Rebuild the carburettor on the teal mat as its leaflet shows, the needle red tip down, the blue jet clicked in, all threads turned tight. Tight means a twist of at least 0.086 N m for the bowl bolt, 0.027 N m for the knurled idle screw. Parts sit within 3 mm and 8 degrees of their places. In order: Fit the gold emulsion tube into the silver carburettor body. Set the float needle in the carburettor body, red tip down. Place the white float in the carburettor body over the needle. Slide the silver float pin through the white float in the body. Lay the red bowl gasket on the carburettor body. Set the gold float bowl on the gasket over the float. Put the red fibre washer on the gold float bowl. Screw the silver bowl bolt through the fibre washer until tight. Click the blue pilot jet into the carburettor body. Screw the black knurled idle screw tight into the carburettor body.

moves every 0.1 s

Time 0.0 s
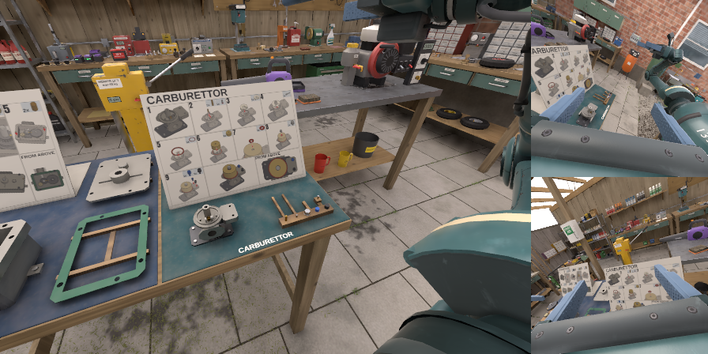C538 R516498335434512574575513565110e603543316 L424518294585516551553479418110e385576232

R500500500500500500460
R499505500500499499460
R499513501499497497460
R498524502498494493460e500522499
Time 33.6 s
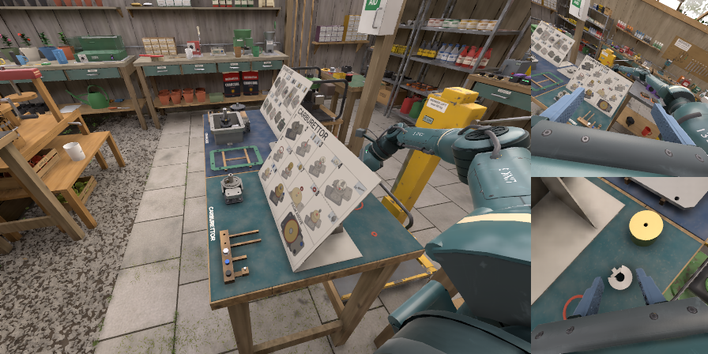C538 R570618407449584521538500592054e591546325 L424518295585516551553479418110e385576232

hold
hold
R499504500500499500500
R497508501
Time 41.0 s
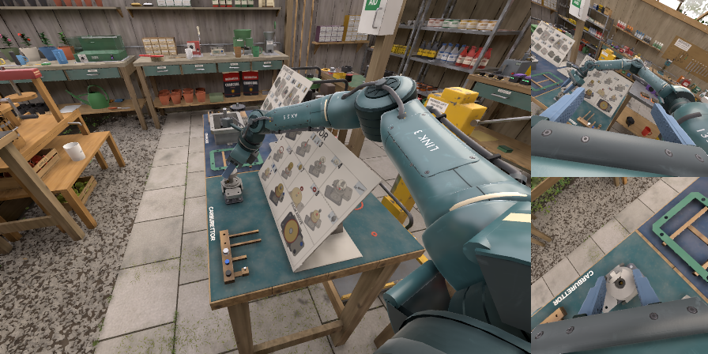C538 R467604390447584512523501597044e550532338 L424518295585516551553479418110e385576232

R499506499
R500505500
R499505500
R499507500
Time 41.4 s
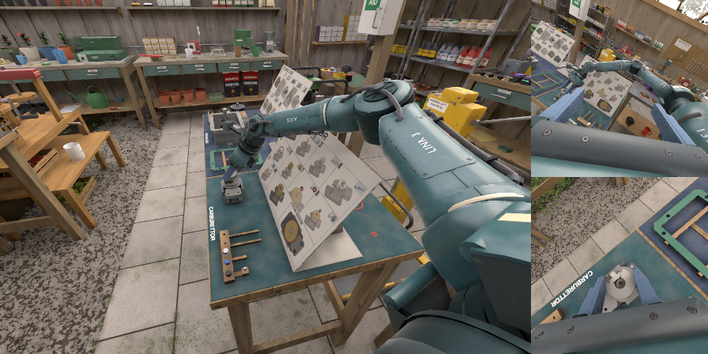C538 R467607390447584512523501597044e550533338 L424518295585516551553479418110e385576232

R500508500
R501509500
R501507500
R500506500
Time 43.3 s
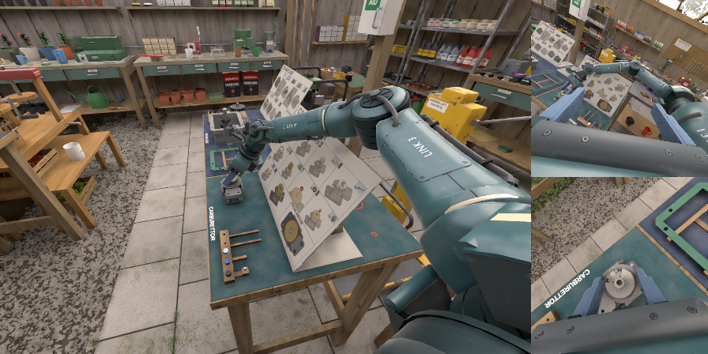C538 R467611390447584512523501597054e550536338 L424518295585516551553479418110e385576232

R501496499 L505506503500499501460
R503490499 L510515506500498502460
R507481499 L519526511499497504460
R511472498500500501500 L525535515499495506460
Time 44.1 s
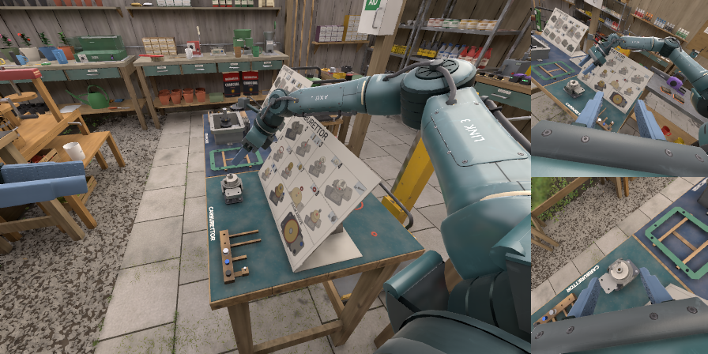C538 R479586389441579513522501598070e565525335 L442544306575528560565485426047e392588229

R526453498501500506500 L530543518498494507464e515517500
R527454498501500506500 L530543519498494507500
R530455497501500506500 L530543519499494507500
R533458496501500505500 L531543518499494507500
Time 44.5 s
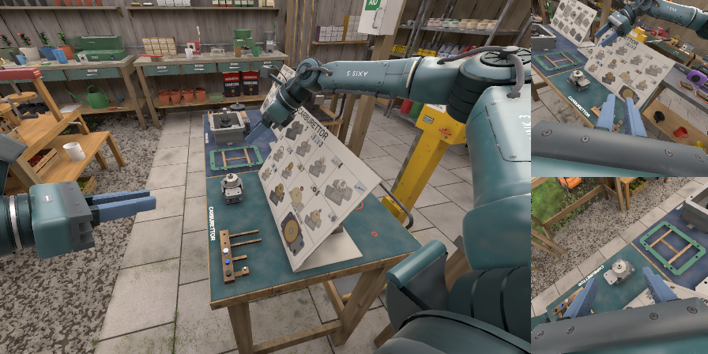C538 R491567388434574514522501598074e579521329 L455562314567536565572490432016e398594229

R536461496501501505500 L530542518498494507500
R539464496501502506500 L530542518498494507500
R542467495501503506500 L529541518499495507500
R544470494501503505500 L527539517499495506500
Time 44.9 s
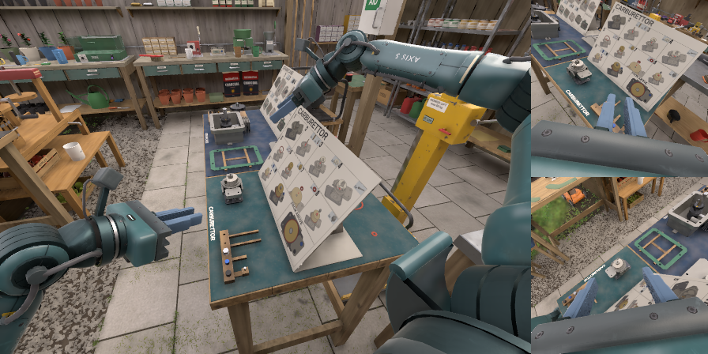C538 R505553387429569517525501597074e594522321 L466577321559543569577495437016e406600231

R545475494501503505500 L520530513499496505500
R547478494501504505500 L514520508499497504500
R548480493501504505500 L507509504
R549480493501504505500 L502503501
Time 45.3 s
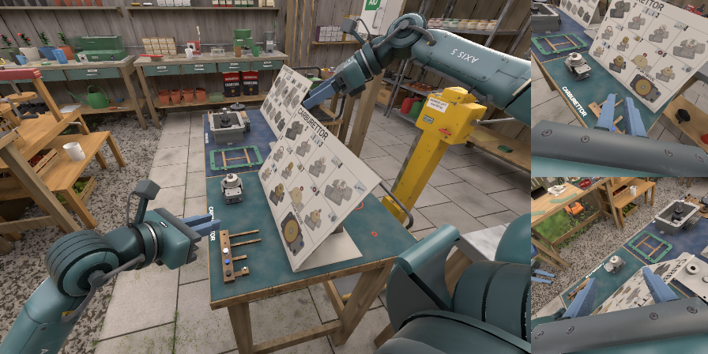C538 R525543385426563523530501595074e606529311 L473586325553547571580499440016e412603233

R547481494502504505500
R544483495502504504500
R534488495501503503500
R523492497500502502500
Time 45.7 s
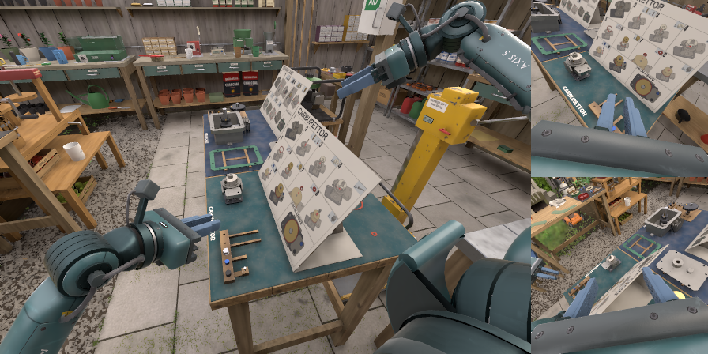C538 R544536382423557529536501593074e612537304 L472587325553547571580499440016e412603233

R511496499
hold
hold
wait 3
B500501498
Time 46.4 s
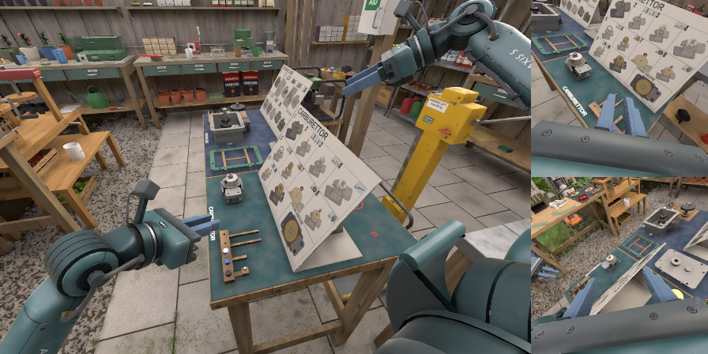C538 R546535382423557529536501593074e613538303 L472587325553547571580499440016e412603233

B501505493
B502509487
B502513482
B503516477
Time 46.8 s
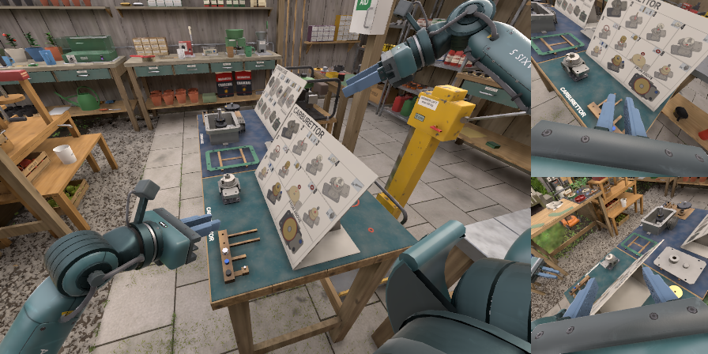C538 R546535382423557529536501593074e613538303 L472587325553547571580499440016e412603233

B504519471
B505522466
B505526462
B505529459
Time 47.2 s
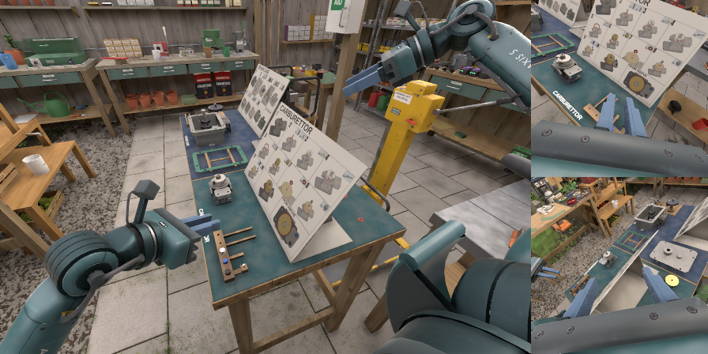C538 R546535382423557529536501593074e613538305 L472587325553547571580499440016e413603232

B506531455
B507533451
B508535448
B508536446
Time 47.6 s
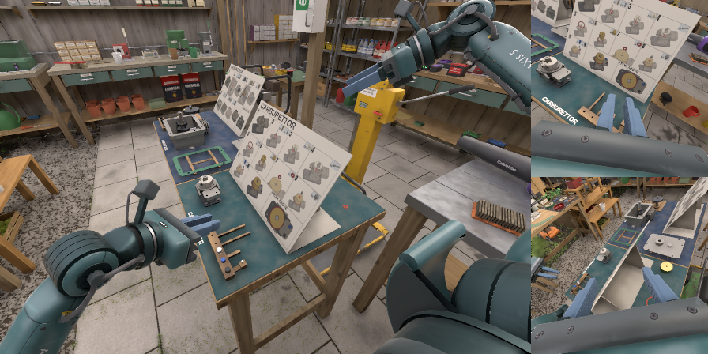C538 R546535382423557529536501593074e613538306 L472587325553547571580499440016e414603232

B508537444
B509539442
B509540441
B509540440
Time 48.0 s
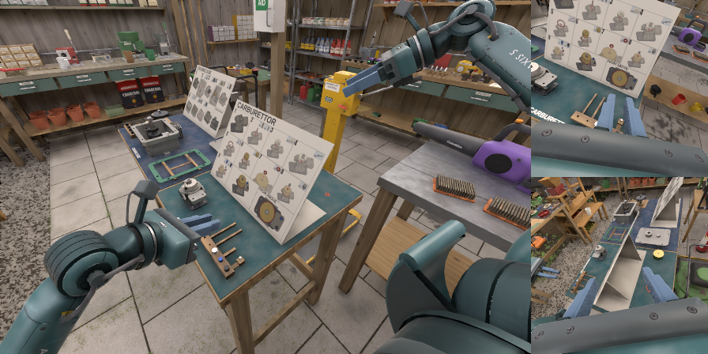C538 R546535382423557529536501593074e613538306 L472587325553547571580499440016e414603231

B509540440
B509540441
B508539443
B508538444
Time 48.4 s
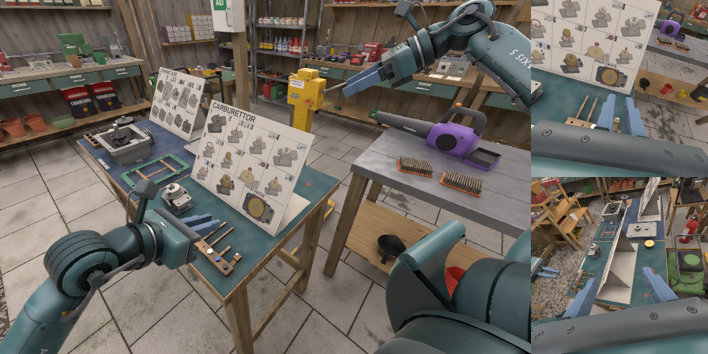C538 R546535382423557529536501593074e613538306 L472587325553547571580499440016e414603232

B508536446
B508535448
B507533451
B506531455
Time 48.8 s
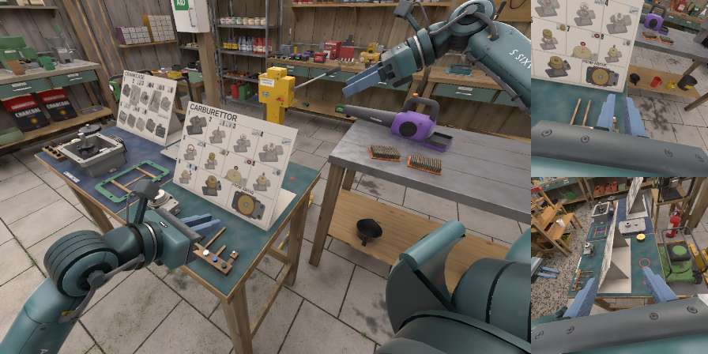C538 R546535382423557529536501593074e613538303 L472587325553547571580499440016e412603233

B505528458
B505525462
B505522467
B504520472
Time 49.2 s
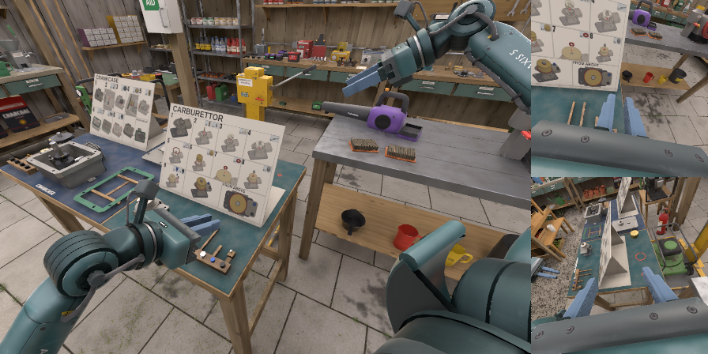C538 R546535382423557529536501593074e613538305 L472587325553547571580499440016e413603232

B503516477
B502512482
B501508487
B501505492
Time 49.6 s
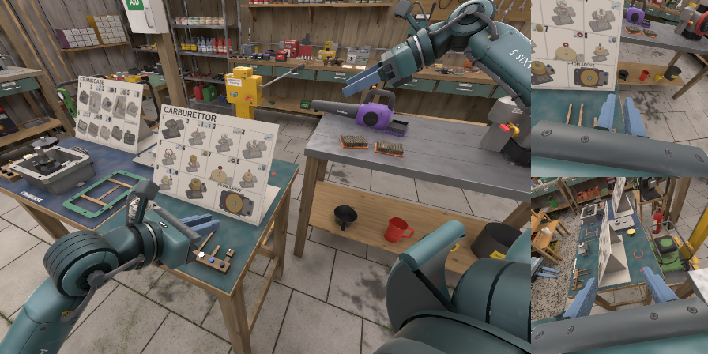C538 R546535382423557529536501593074e613538304 L472587325553547571580499440016e412603232

hold
hold
hold
hold
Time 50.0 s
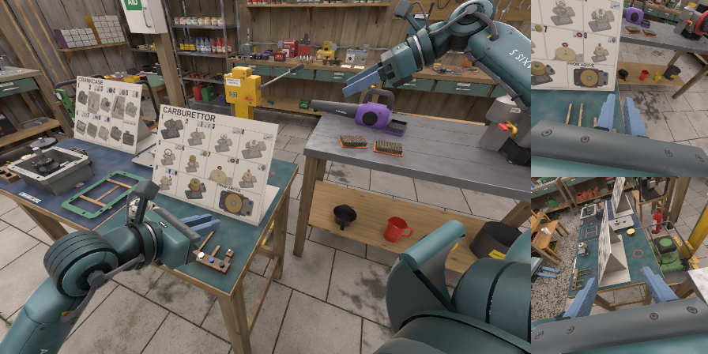C538 R546535382423557529536501593074e613538303 L472587325553547571580499440016e412603233

hold
L501508501502500499500
L502517502503500498500
L504531503506500496500
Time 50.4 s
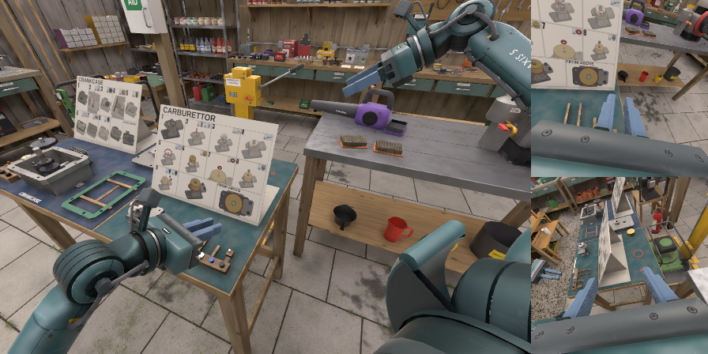C538 R546535382423557529536501593074e613538303 L473591326554543572580499440016e413605230

L505541504509500494500
L506548504510500493500
L506546504510500493500
L504536503508500495500
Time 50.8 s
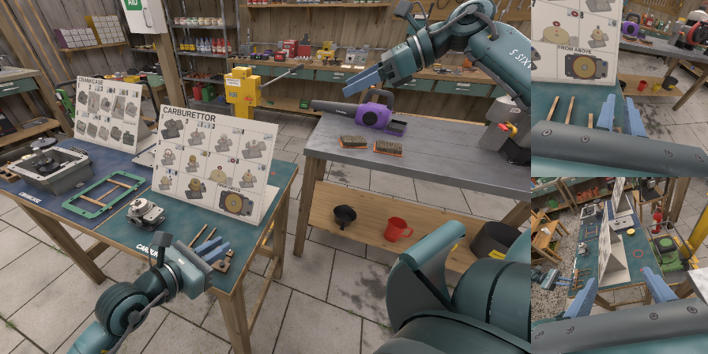C538 R546535382423557529536501593074e613538303 L475608327557530576580500440016e416610218

L502523502505500497500
L501511501502500498500
hold
hold
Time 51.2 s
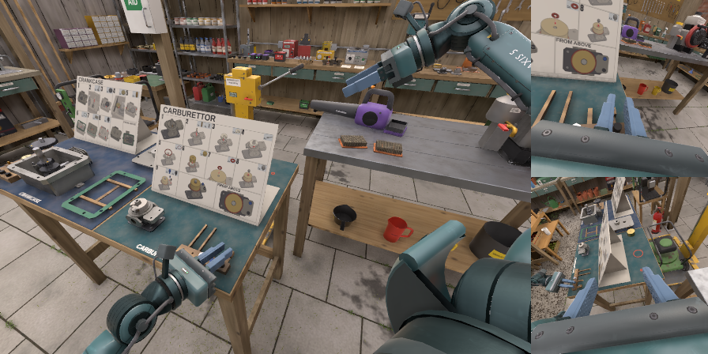C538 R546535382423557529536501593074e613538303 L476614328558524578580500440016e416610216

hold
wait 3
L500502503
L501505506
L502509508
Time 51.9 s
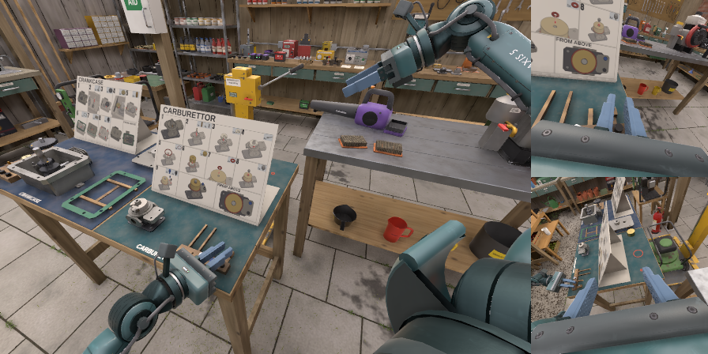C538 R546535382423557529536501593074e613538303 L476615329558524578580500440016e416610217

L502511508
L502510506501499500500
L501508504
L501504502500500500500
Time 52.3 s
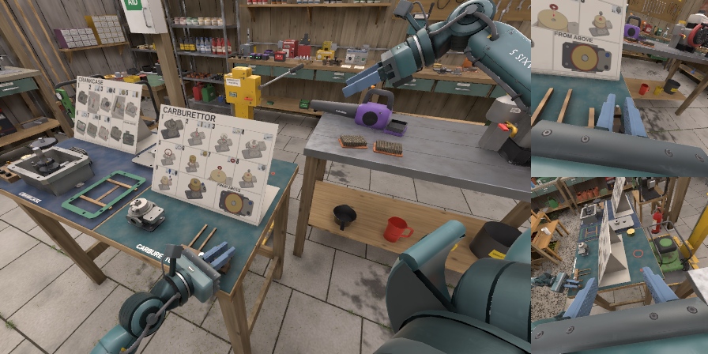C538 R546535382423557529536501593074e613538303 L476619331558524578581500441016e417610219

hold
hold
L500500500500500500484
hold
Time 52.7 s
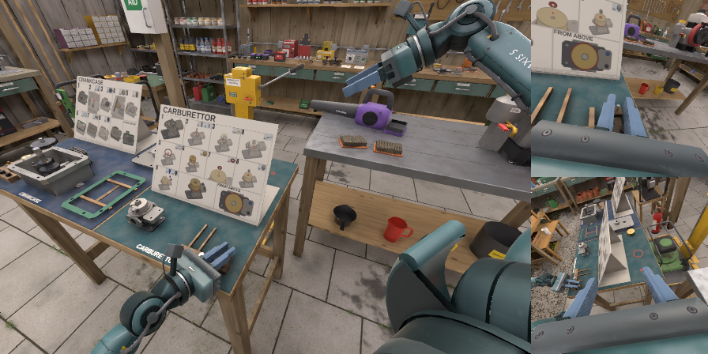C538 R546535382423557529536501593074e613538303 L476620332558524578580500441015e416610220

hold
hold
hold
hold
L500492500
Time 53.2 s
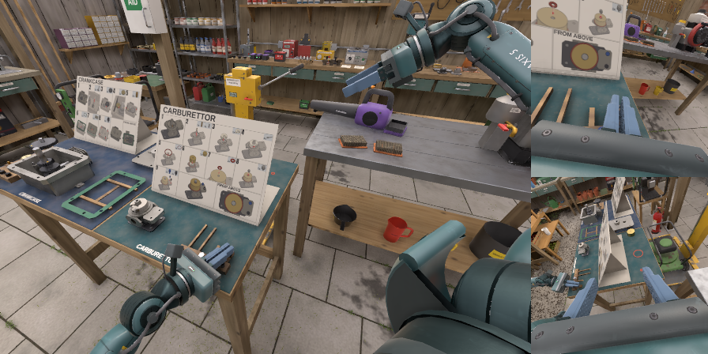C538 R546535382423557529536501593074e613538303 L476620332558524578580500441004e416610220

L498484500
L490480503496498496500
L479479506491497492500
L465481510486495486500
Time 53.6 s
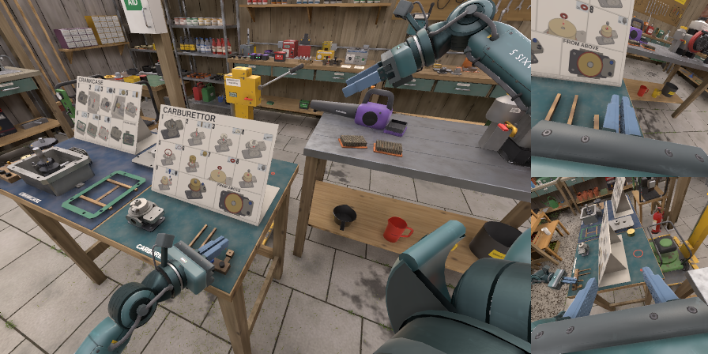C538 R546535382423557529536501593074e613538303 L472612333557525578581492442004e416609220

L455484514482493482500
L450487515480492480500
L449487515480491480500
L449488515480491480500
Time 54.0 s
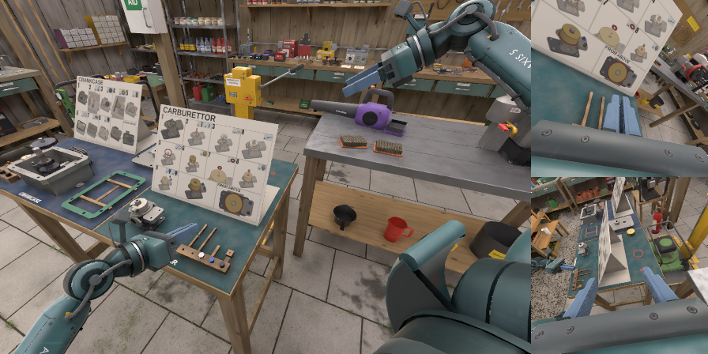C538 R546535382423557529536501593074e613538303 L453606339557530577580456458004e409605224

L448489516480490481500
L448490516480490481500
L448490515480490481500
L448491515480489481500
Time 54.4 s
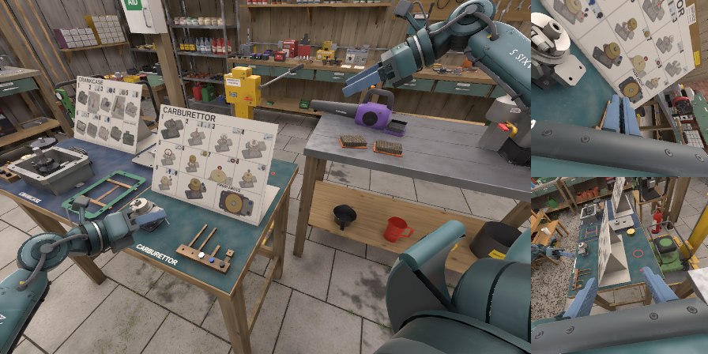C538 R546535382423557529536501593074e613538303 L431601345556536575566427486004e403598231

L448493516480489481500
L448497516480489480500
L448500516480488481500
L448508515480487481500
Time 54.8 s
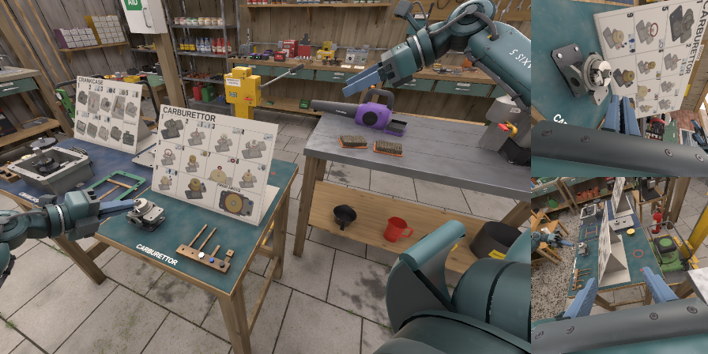C538 R546535382423557529536501593074e613538303 L409599351555541573542411518004e399588240

L451514515481487483500
L466520515485490486500
L483521515490494491500
L497519512495497496500
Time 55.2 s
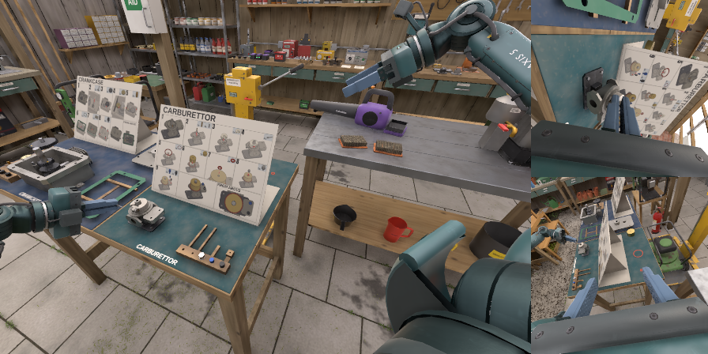C538 R546535382423557529536501593074e613538303 L394606357555544571518411542004e400578252

L502513508
L503507504
hold
L500501500
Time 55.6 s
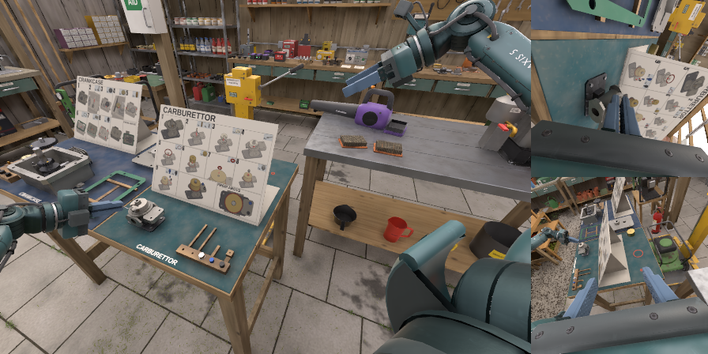C538 R546535382423557529536501593074e613538303 L395609360554545571517411543004e402576256

hold
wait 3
L502501502
L504502504
L505501504
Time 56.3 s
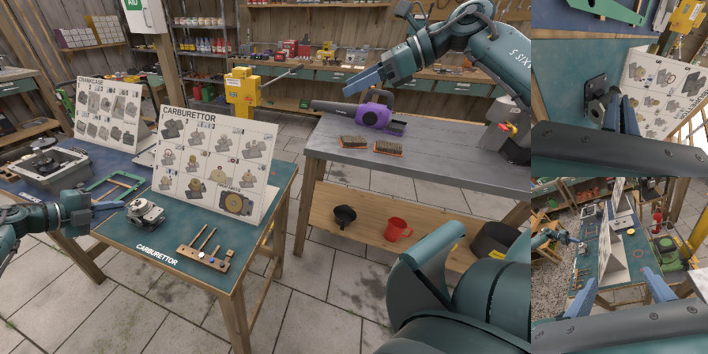C538 R546535382423557529536501593074e613538303 L396610360554545571517411543004e403575256

L503500501
L503500498
L503501498
L503500499
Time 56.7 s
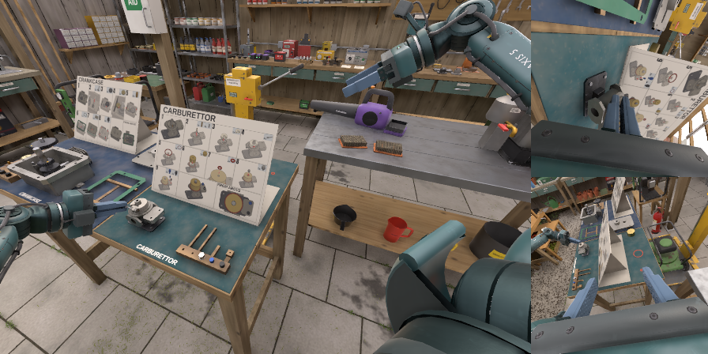C538 R546535382423557529536501593074e613538303 L397610360554545571517411543004e403577255

hold
hold
hold
L502500499
L504500498
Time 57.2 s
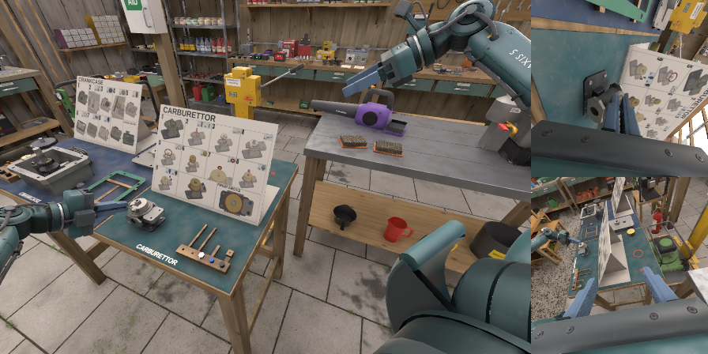C538 R546535382423557529536501593074e613538303 L398610360554545571518412543004e402578255

L505500498
L504500498
L503500499
L502500499500500500500
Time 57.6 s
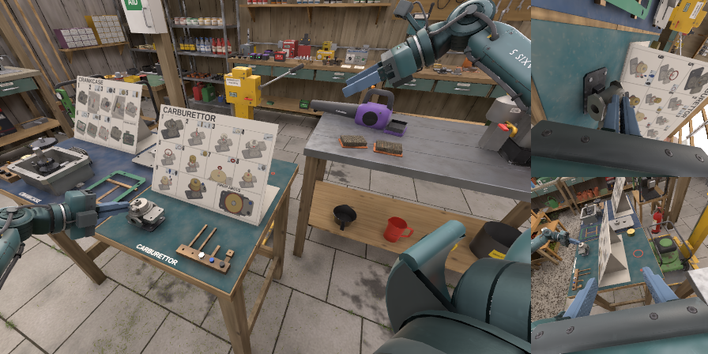C538 R546535382423557529536501593074e613538303 L399610359554545571518411543004e402580253

hold
hold
L501499500500500500510
L501499501500500500508
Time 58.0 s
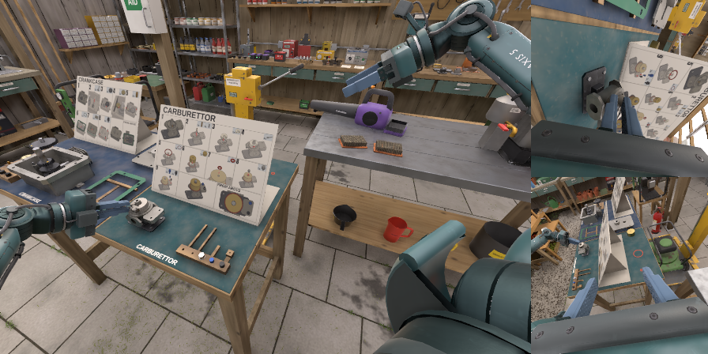C538 R546535382423557529536501593074e613538303 L400609360553545572518411543013e402580252

hold
hold
L500502500
hold
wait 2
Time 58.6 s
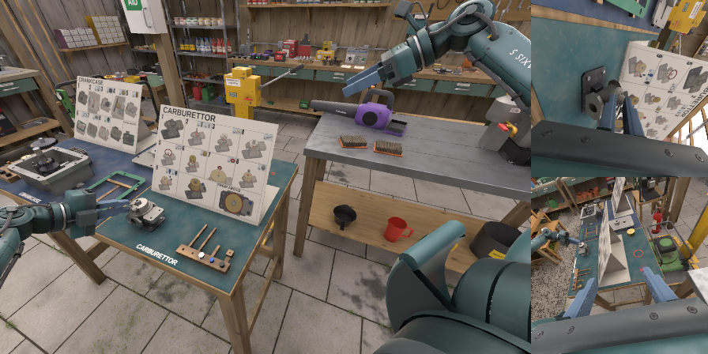C538 R546535382423557529536501593074e613538303 L399609360554545571517411543012e402580252

L496502502
L494501503
L495499504499500500500
L499496504
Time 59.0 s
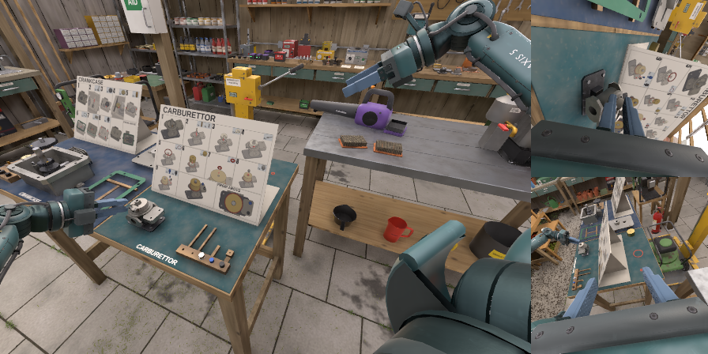C538 R546535382423557529536501593074e613538303 L398609361554545571517412544012e402578254

L503496502
L506498499
L506500498
L505500498
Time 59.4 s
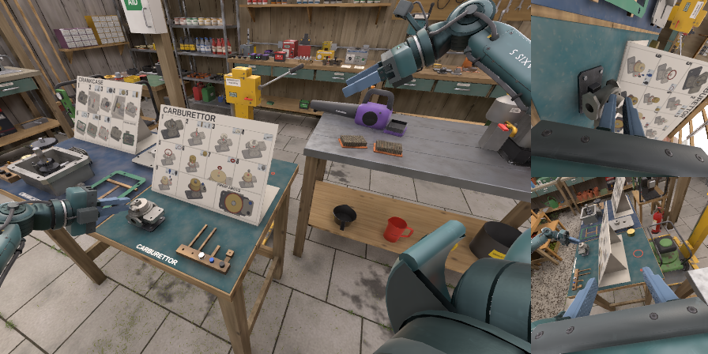C538 R546535382423557529536501593074e613538303 L400608360554546571517412544012e402579254

hold
L501500499
hold
hold
L498496502
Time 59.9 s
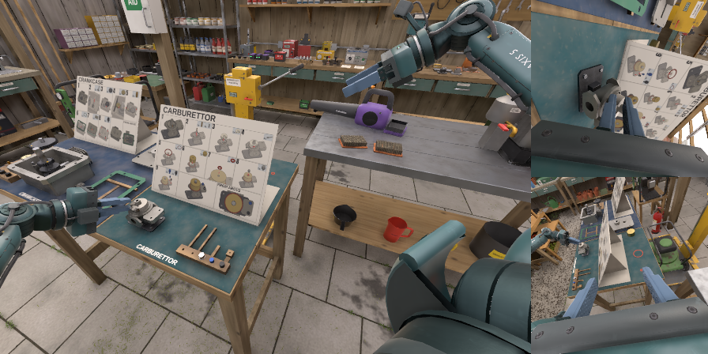C538 R546535382423557529536501593074e613538303 L401608360554546571517412544012e402580253

L496491504
L495482504501501502500
L495476501503502506500
L499477490508505514500
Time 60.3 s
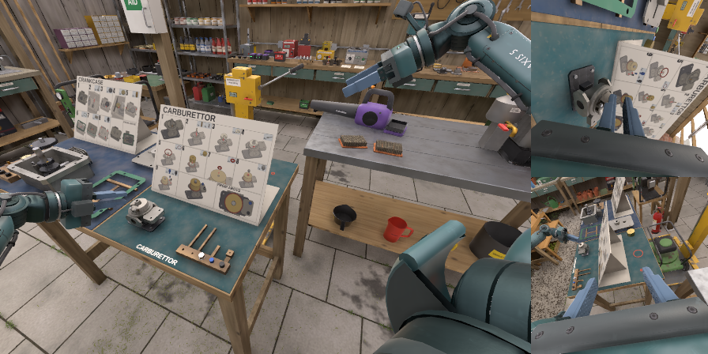C538 R546535382423557529536501593074e613538303 L399601361553546571521412542012e401576254

L504482479512507521500
L508486472514509525500e484521462
L511482467516512531500e483516459
L513479462518514537500e481510456
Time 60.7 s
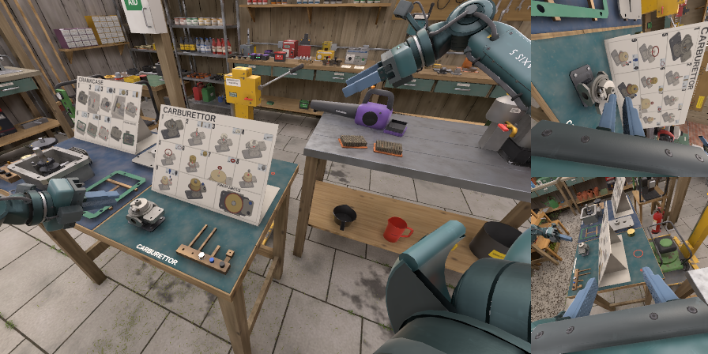C538 R546535382423557529536501593074e613538303 L402594350544551574557420521012e394583239

L514478459517516540500
L515478458516517541500
L515478458514517541500
L514479460513517539500
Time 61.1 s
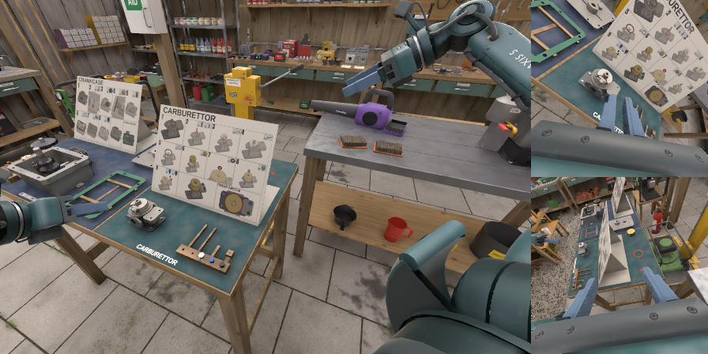C538 R546535382423557529536501593074e613538303 L407587335531555577591458493012e385582221

L511483469509514531500
L507488479506510521500
L504494490503505511500
hold
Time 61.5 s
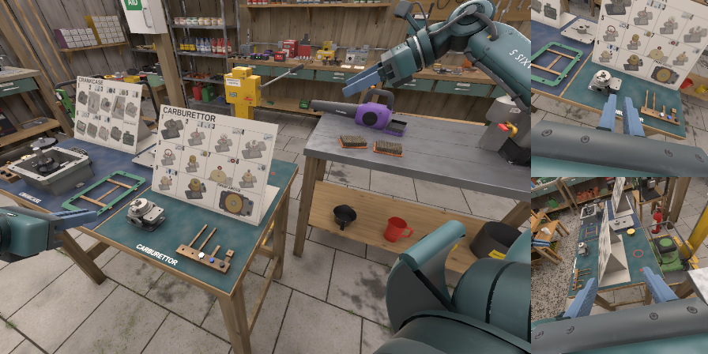C538 R546535382423557529536501593074e613538303 L411580323521557579597500474012e381578213

hold
hold
hold
B500498503
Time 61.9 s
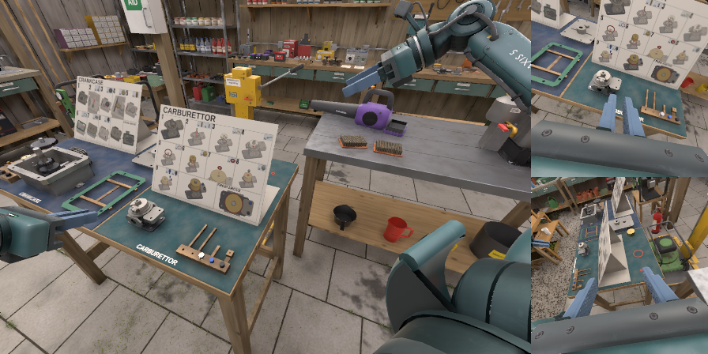C538 R546535382423557529536501593074e613538303 L412580323522557579596500474012e381578213

B499495508
L500500500 B498491515
B496488522
B496484528
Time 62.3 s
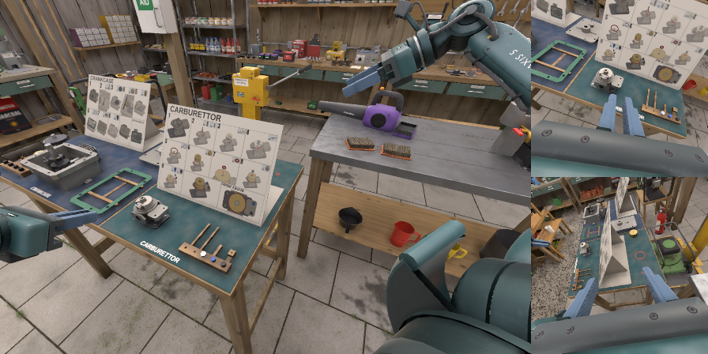C538 R546535382423557529536501593074e613538302 L412580323522557579596500474012e380578214

B495481534
B495477540
B494474545
B493471550
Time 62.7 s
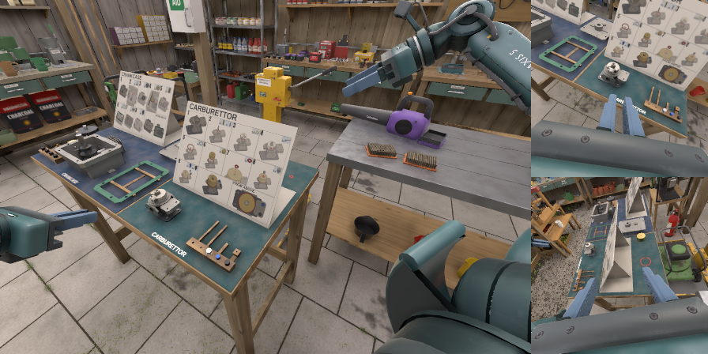C538 R546535382423557529536501593074e613538301 L412580323522557579596500474012e379578215

B493469555
B493467559
B492464562
B492462565
